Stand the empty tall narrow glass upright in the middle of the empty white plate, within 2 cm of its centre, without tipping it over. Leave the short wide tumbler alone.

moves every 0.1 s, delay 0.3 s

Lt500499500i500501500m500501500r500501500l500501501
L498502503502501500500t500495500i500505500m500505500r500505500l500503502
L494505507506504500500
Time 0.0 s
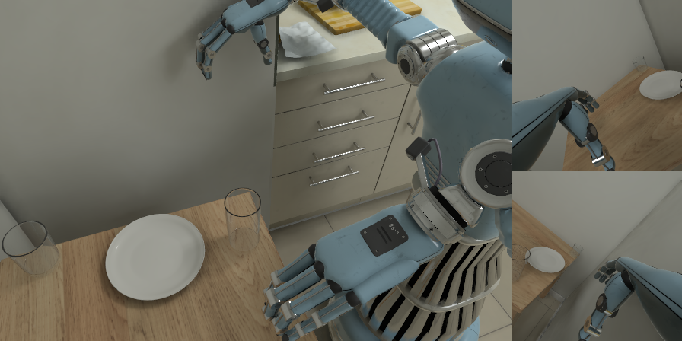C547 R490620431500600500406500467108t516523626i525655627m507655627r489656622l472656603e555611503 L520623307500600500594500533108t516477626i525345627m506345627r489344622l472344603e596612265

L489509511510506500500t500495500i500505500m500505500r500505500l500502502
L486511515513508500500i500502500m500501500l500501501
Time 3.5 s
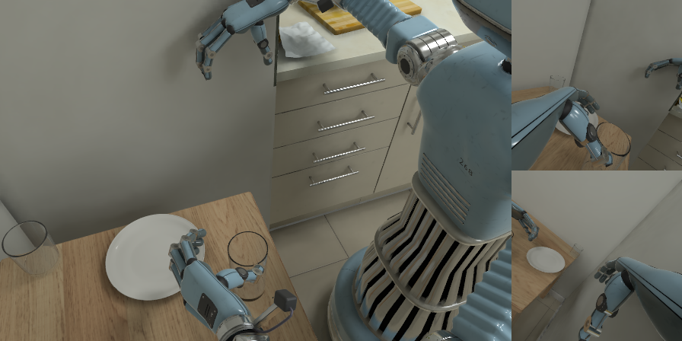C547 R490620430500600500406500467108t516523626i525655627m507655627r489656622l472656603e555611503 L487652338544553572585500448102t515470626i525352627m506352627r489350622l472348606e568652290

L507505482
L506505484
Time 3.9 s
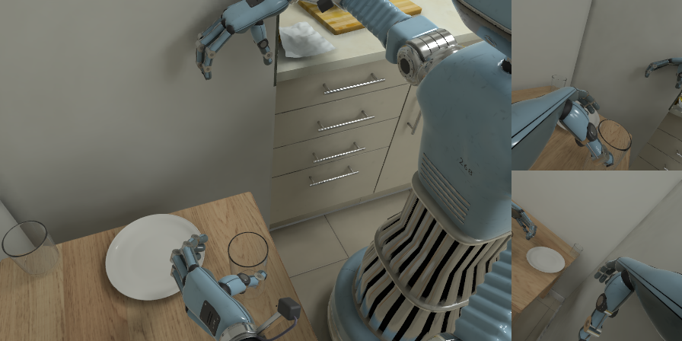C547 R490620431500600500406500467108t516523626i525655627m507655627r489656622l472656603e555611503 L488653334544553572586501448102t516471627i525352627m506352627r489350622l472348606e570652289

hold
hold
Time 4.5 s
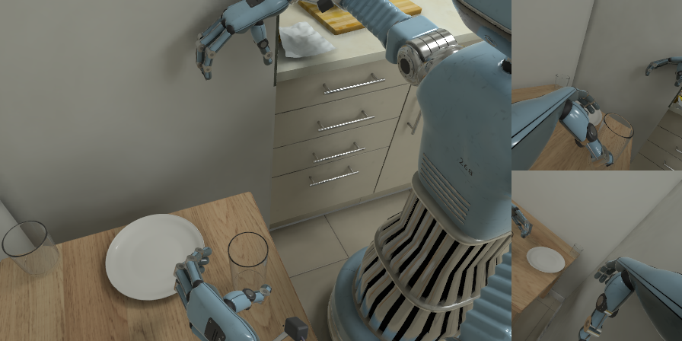C547 R490620430500600500406500467108t516523626i525655627m507655627r489656622l472656603e555611503 L490655330544553573586500448102t516470626i525352627m506352627r489351622l472348606e571652288

L509510514t500497499i500505500m500506500r500505500l500504500
L507507510i500505500m500506500r500505500l500505500
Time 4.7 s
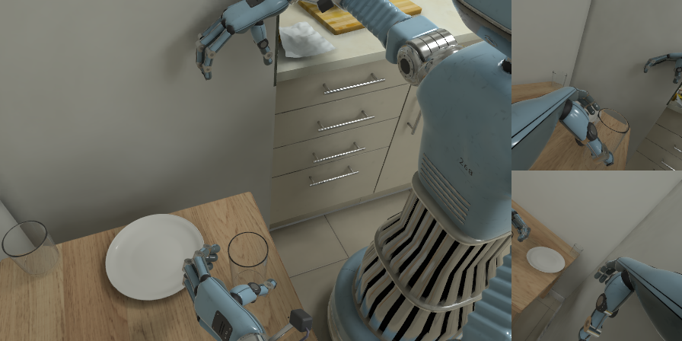C547 R490620431500600500406500467108t516523626i525655627m507655627r489656622l472656603e555611503 L492658335545553572585500448096t516468628i525356627m506357627r489355622l473353607e573655288

L504504505t500496498i500505500m500506500r500505500l500504500
Lt500497500i500505500m500505500r500505500l500504500
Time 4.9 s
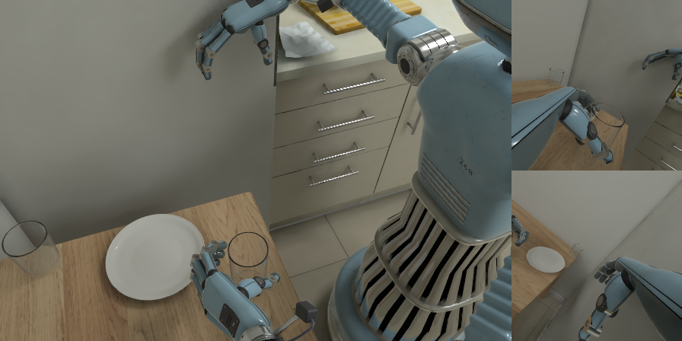C547 R490620431500600500406500467108t516523626i525655627m507655627r489656622l472656603e555611503 L495661338545553572585500448091t516467629i525359627m506360627r489358622l473355606e576659289

L500500500i500505500m500505500r500505500l500504500
Lt500501500i500505500m500505500r500505500l500504500
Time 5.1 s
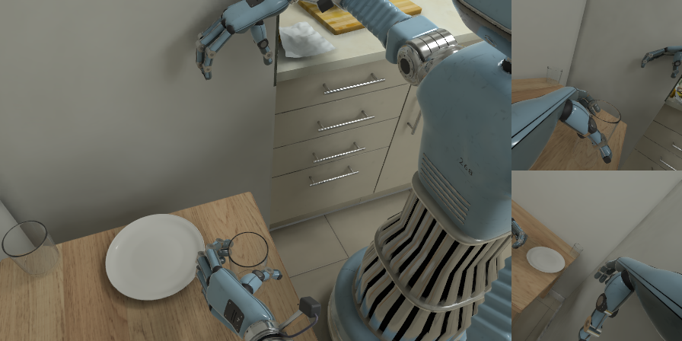C547 R490620431500600500406500467108t516523626i525655627m507655627r489656622l472656603e555611503 L496662340545553572585500448085t516465627i525362627m506364627r489361622l473358607e578660289

Li500505500m500501500r500505500l500504499
Li500505500r500505500l500504499
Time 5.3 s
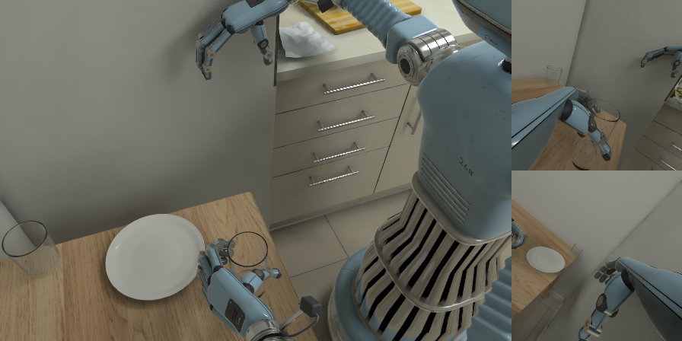C547 R490620430500600500406500467108t516523626i525655627m507655627r489656622l472656603e555611503 L496662340545553572585500448079t516462627i525366627m506367627r489365622l473362607e578661289

Li500505500r500505500l500504500
Li500505500r500505500l500505500
Lt500496501i500502501m500502501r500504500l500505500
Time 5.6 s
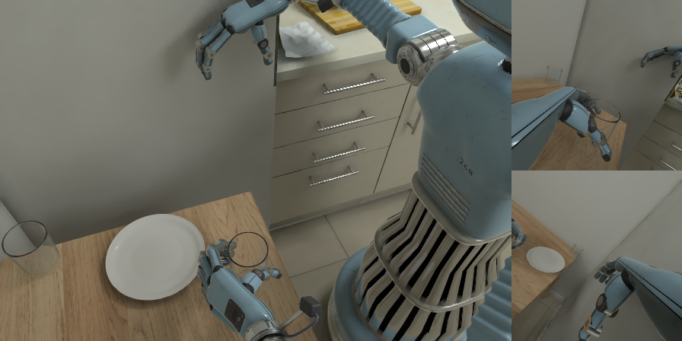C547 R490620430500600500406500467108t516523626i525655627m507655627r489656622l472656603e555611503 L496662340545553572585500448078t516463627i525369627m506369627r489368622l473365607e578661289

Lt500492501i500504500m500503500r500501500
Lt500488501i500507500m500505500r500502500
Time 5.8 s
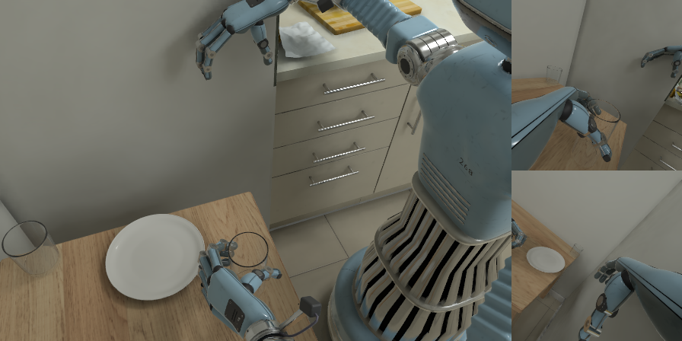C547 R490620431500600500406500467108t516523626i525655627m507655627r489656622l472656603e555611503 L496662340545553572585500448077t516464627i525371627m506368627r489371622l473368606e578661289

Lt500490501
Lt500490501i499509500m500506500l500502500
Li499510500
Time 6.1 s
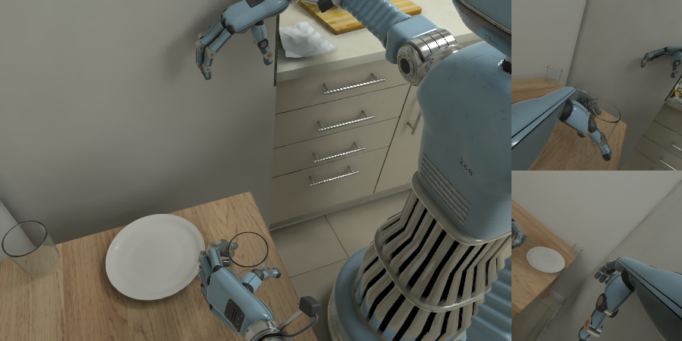C547 R490620431500600500406500467108t516523626i525655627m507655627r489656622l472656603e555611503 L496662340545553572585500447074t516461627i525372627m506369627r489372622l473372606e578661289

L500498500
L499489500
L497478501500499500500
L491467503500494500500
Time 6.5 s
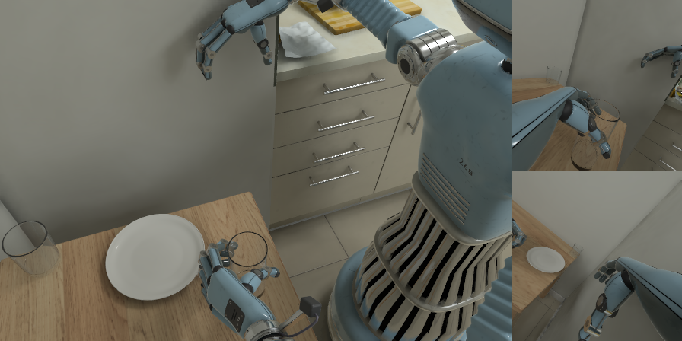C547 R490620431500600500406500467108t516523626i525655627m507655627r489656622l472656603e555611503 L496662340545553572585500448072t516459628i525372627m506369627r489372622l473373606e578661289

L482464505500490500500
L470472509500488500500
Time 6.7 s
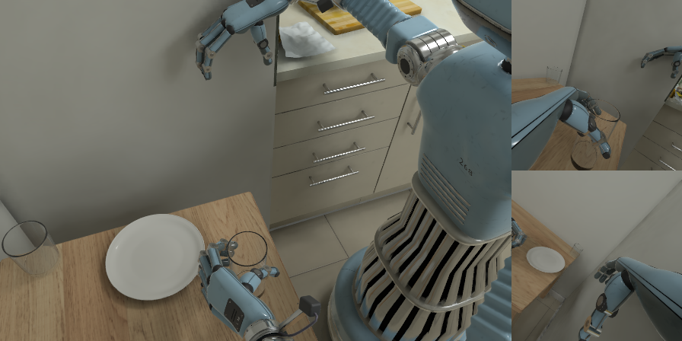C547 R490620430500600500406500467108t516523626i525655627m507655627r489656622l472656603e555611503 L496661340545553572585499447072t516459628i525372627m506370627r489372622l473374606e577660289

L461483514500487500500
L456492516500486500500
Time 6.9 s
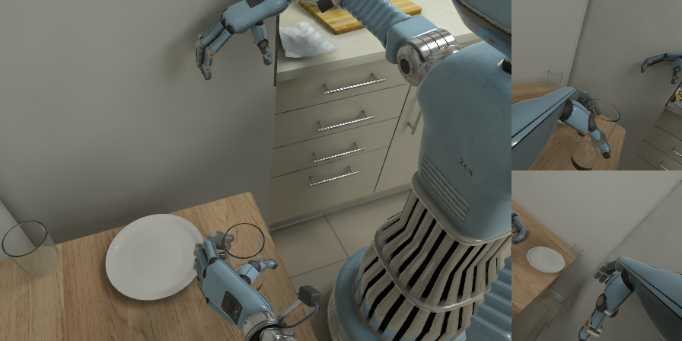C547 R490620430500600500406500467108t516523626i525655627m507655627r489656622l472656603e555611503 L494654341542553574587499451072t516459628i525372627m506370627r489372622l473374606e576658288

L455496515500486501500
L455500515500486501500
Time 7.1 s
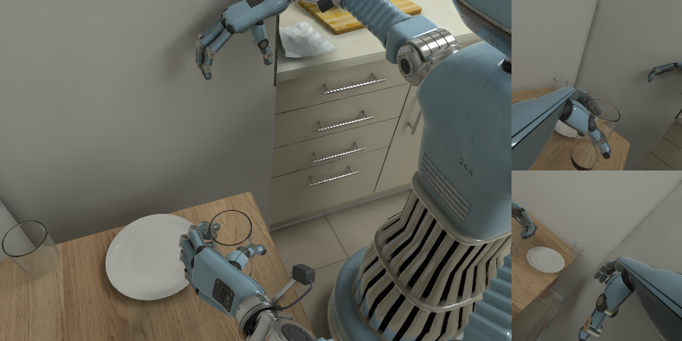C547 R490620430500600500406500467108t516523626i525655627m507655627r489656622l472656603e555611503 L487648343535553577591499459072t516459628i525372627m506370627r489372622l473374606e573655288

L456503516500486501500
L458507515500486501500
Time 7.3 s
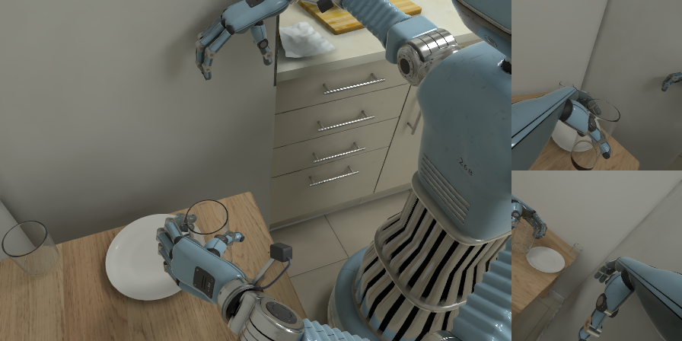C547 R490620431500600500406500467108t516523626i525655627m507655627r489656622l472656603e555611503 L477646346528553580595499468072t516459628i525372627m506370627r489372622l473374606e568653291

L463511513500487501500
L475517509500491500500
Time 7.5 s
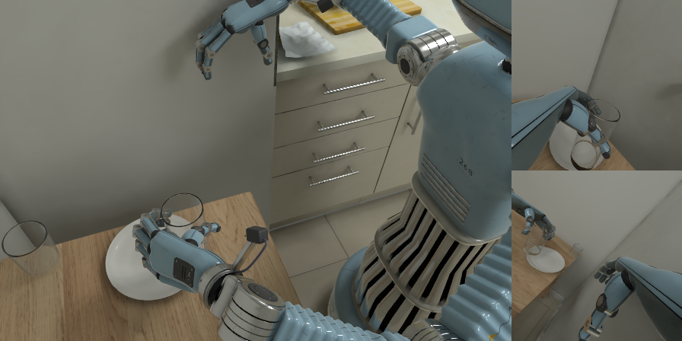C547 R490620431500600500406500467108t516523626i525655627m507655627r489656622l472656603e555611503 L466646350520553583597499478072t516459628i525372627m506370627r489372622l473374606e563652295

L486521505500494500500
L493520502499496501500
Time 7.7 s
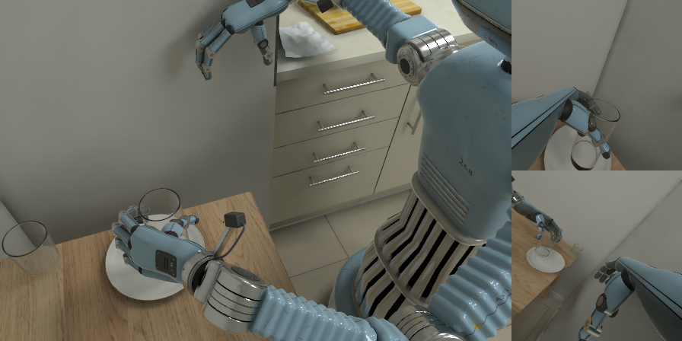C547 R490620431500600500406500467108t516523626i525655627m507655627r489656622l472656603e555611503 L457647353511553584599499487072t516459628i525372627m506370627r489372622l473374606e559651300

L497515501
L500508501
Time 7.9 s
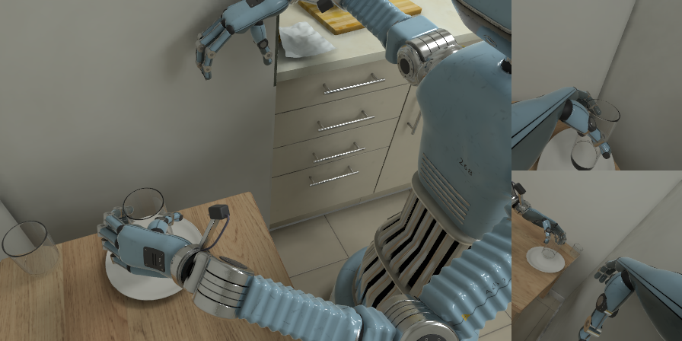C547 R490620431500600500406500467108t516523626i525655627m507655627r489656622l472656603e555611503 L450651356506553585600499494072t516459628i525372627m506370627r489372622l473374606e556651303

hold
L500499500
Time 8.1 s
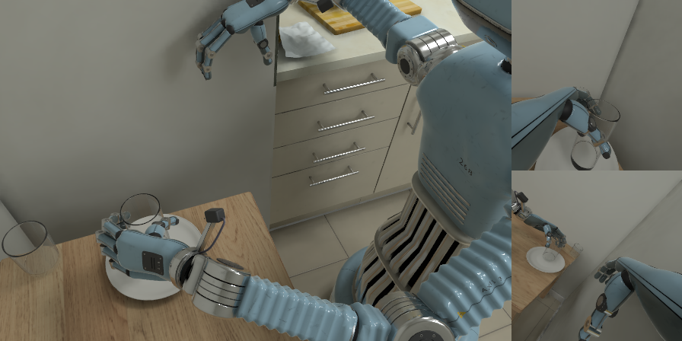C547 R490620430500600500406500467108t516523626i525655627m507655627r489656622l472656603e555611503 L448656356503553585600499497072t516459628i525372627m506370627r489372622l473374606e556653305

hold
hold
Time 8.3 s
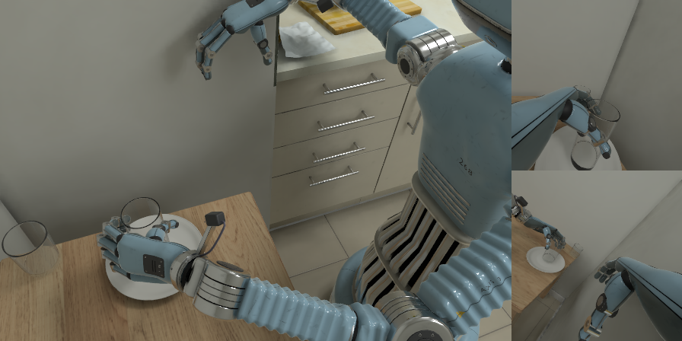C547 R490620430500600500406500467108t516523626i525655627m507655627r489656622l472656603e555611503 L448658356502553585600500497072t516459628i525372627m506370627r489372622l473374606e557654306

hold
hold
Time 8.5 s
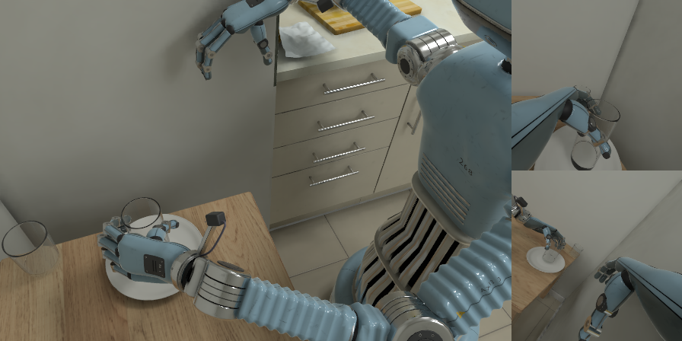C547 R490620430500600500406500467108t516523626i525655627m507655627r489656622l472656603e555611503 L448658356502553585600500497072t516459628i525372627m506370627r489372622l473374606e557654306

L501498500
hold
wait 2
